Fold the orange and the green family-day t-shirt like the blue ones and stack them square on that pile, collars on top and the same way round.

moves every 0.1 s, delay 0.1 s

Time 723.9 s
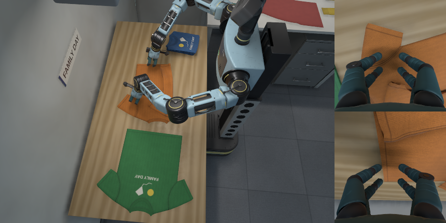C564 R472799488473596501497500400034t519474631i519525631m481525631r481475631e531716541 L451799419473596509533500594034t519525631i519475631m481475631r481525631e509720358

B537500500
B529500500
B516500500
hold
hold
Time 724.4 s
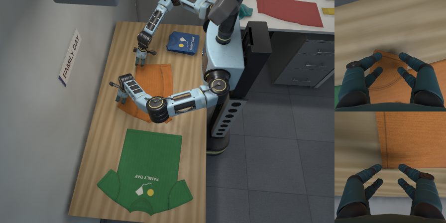C564 R454800489474597501497500400034t519474631i519525631m481525631r481475631e515716543 L432800421474596509533500594034t519525631i519475631m481475631r481525631e493719359

hold
hold
hold
hold
hold
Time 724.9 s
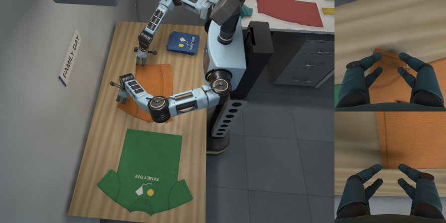C564 R455800489474597501497500400034t519474631i519525631m481525631r481475631e515716542 L433800420474596509533500594034t519525631i519475631m481475631r481525631e493720359

hold
hold
hold
hold
R497500499 L498500500500502499500
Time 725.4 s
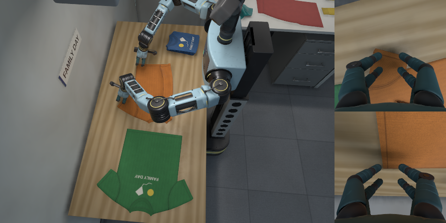C564 R455800489474597501497500400034t519474631i519525631m481525631r481475631e515716542 L434800420474596509533500594034t519525631i519475631m481475631r481525631e493720359

R494500498500500499500 L495500499499503499500
R490502497500500498500 L492501499499505498500
R488503496500500497500 L490502499499506498500
R486505496500500497500 L488504499499508497500
R487506496500500497500 L488506499498508497500
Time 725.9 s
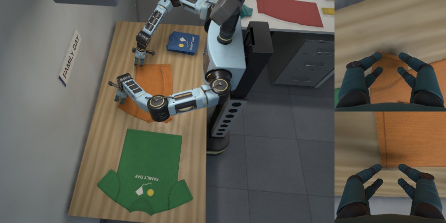C564 R452801489476597501497500400034t519474631i519525631m481525631r481475631e513717540 L431800420476597510537500593034t519525631i519475631m481475631r481525631e493721361

R488509496500500497500 L489508499498509497500
R490510497500500497500 L491509500498509497500
R492511498500500497500 L493510500498509497500
R494511498500500497500 L496512500498509497500
R497512498 L497512499499508497500
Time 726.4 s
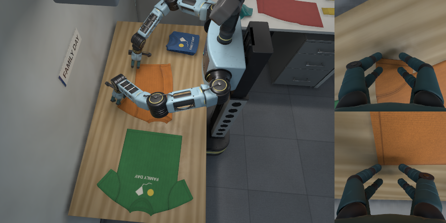C564 R447804487481598501497500400034t519474631i519525631m481525631r481475631e509719535 L427804420482598510548500588034t519525631i519475631m481475631r481525631e492724368

R499512499 L499513499499506498500
R501512500 L500513499
R501511500 L501513500
R501507500 L502510499
L502505500
